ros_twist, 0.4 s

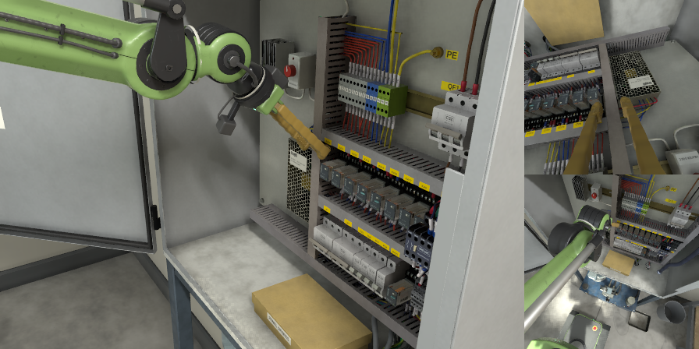R 803 -34 328, 71 0 -71, 0 100 0, 36. Camera 274 -699 651, 49 77 -41, 84 -54 0

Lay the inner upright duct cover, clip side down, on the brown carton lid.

twist: {linear: {x: -0.002, y: 0.000, z: 0.001}, angular: {x: 0.00, y: 0.00, z: 0.00}}
gripper: {position: 0.000}
